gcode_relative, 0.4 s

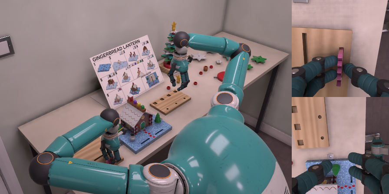R 371 -328 199, 0 0 -100, -99 17 0, 23, tips 0 -21 145, 12 19 146, -12 20 147. L 415 105 40, 7 -2 -100, -98 17 -8, 7, tips 0 13 145, 12 -12 147, -12 -12 147. Base. Camera -187 671 937, 49 -65 -58, -80 -60 0

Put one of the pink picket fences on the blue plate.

T1 G91 G1 X0.0 Y0.0 Z0.0 A0.0 B0.0 C0.0 S23.3
T2 G91 G1 X0.0 Y0.0 Z0.0 A0.0 B0.0 C0.0 S0.0
T2 M100 (thumb) 0.0 -4.6 0.1
T2 M100 (index) 0.0 4.1 -0.6
T2 M100 (middle) 0.0 3.1 -0.6
